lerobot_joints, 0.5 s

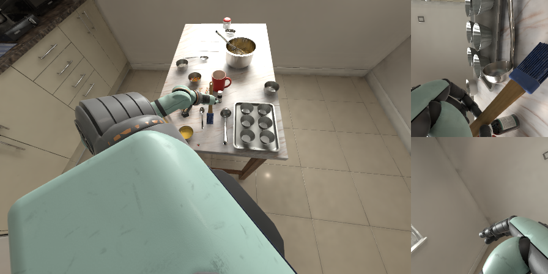R joints 121 51 -76 111 -152 79 -34, 495 54 1395, 50 83 -25, 85 -53 -8, 81, tips 13 -10 103, 18 89 104, 3 90 105. L joints -24 42 10 122 50 -42 -41, 366 430 887, 53 47 -71, -69 72 -4, 6, tips 15 -26 90, 15 -51 92, 5 -37 54. Torso joints 306. Head 52 60. Camera 65 54 1415, 25 39 -89, 78 -62 -5
{"right_j1.pos": 121.5, "right_j2.pos": 51.4, "right_j3.pos": -75.7, "right_j4.pos": 111.2, "right_j5.pos": -151.5, "right_j6.pos": 78.8, "right_j7.pos": -34.5, "right_grip.pos": 100, "right_thumb_x.pos": 12.6, "right_thumb_y.pos": -10.3, "right_thumb_z.pos": 103.3, "right_index_x.pos": 17.8, "right_index_y.pos": 89.0, "right_index_z.pos": 104.3, "right_middle_x.pos": 3.4, "right_middle_y.pos": 89.6, "right_middle_z.pos": 105.3, "left_j1.pos": -23.7, "left_j2.pos": 41.8, "left_j3.pos": 9.9, "left_j4.pos": 121.9, "left_j5.pos": 49.6, "left_j6.pos": -42.5, "left_j7.pos": -40.7, "left_grip.pos": 7, "left_thumb_x.pos": 14.9, "left_thumb_y.pos": -25.8, "left_thumb_z.pos": 90.4, "left_index_x.pos": 15.0, "left_index_y.pos": -50.6, "left_index_z.pos": 91.6, "left_middle_x.pos": 5.2, "left_middle_y.pos": -37.3, "left_middle_z.pos": 54.1, "t1.pos": 305.8, "pan.pos": 51.6, "tilt.pos": 60.3}

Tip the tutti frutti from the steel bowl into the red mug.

{"right_j1.pos": 121.5, "right_j2.pos": 51.4, "right_j3.pos": -75.7, "right_j4.pos": 111.2, "right_j5.pos": -151.5, "right_j6.pos": 78.9, "right_j7.pos": -34.5, "right_grip.pos": 100, "right_thumb_x.pos": 12.6, "right_thumb_y.pos": -10.3, "right_thumb_z.pos": 103.3, "right_index_x.pos": 17.8, "right_index_y.pos": 89.0, "right_index_z.pos": 104.3, "right_middle_x.pos": 3.4, "right_middle_y.pos": 89.6, "right_middle_z.pos": 105.3, "left_j1.pos": -25.0, "left_j2.pos": 30.8, "left_j3.pos": 11.8, "left_j4.pos": 123.6, "left_j5.pos": 29.2, "left_j6.pos": -29.9, "left_j7.pos": -51.5, "left_grip.pos": 0, "left_thumb_x.pos": 15.1, "left_thumb_y.pos": -29.7, "left_thumb_z.pos": 89.3, "left_index_x.pos": 15.9, "left_index_y.pos": -47.4, "left_index_z.pos": 90.4, "left_middle_x.pos": 5.1, "left_middle_y.pos": -37.3, "left_middle_z.pos": 53.8, "t1.pos": 305.9, "pan.pos": 51.5, "tilt.pos": 60.2}
